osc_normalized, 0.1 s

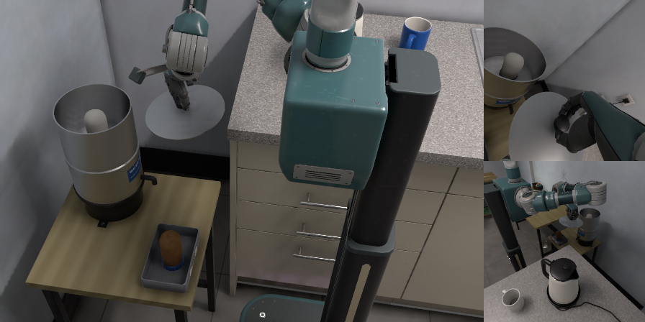R 351 -162 372, -13 -4 -99, 52 -85 -3, 25, tips 15 28 124, 24 69 125, 6 69 125, -10 43 56, -22 42 51. Base. Camera 84 771 1189, 9 -68 -72, -99 -15 2

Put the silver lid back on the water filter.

[0.128, 0.011, 0.049, 0.012, -0.026, 0.001, 0.77, 0.000, 0.000, 0.000, 0.000, 0.000, 0.000, 0.000, 0.000, 0.000, 0.000, 0.000, 0.000, 0.000, 0.000, 0.000, 0.000, 0.000, 0.000]
